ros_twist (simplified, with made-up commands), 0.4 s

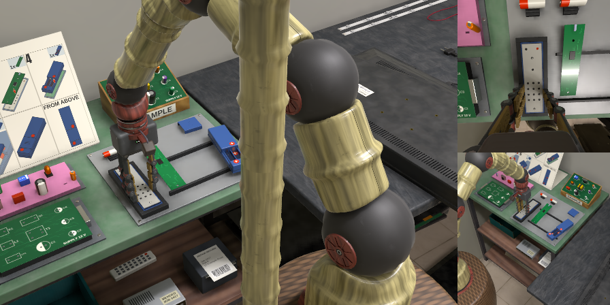R 604 222 35, 0 0 -100, 21 -98 0, 41. Base. Camera -466 390 965, 74 -27 -62, -35 -94 -2

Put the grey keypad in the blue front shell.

twist: {linear: {x: -0.002, y: 0.001, z: 0.000}, angular: {x: 0.00, y: 0.01, z: 0.00}}
gripper: {position: 0.057}
cmd_vel: {linear: {x: 0.000, y: 0.000}, angular: {z: 0.000}}
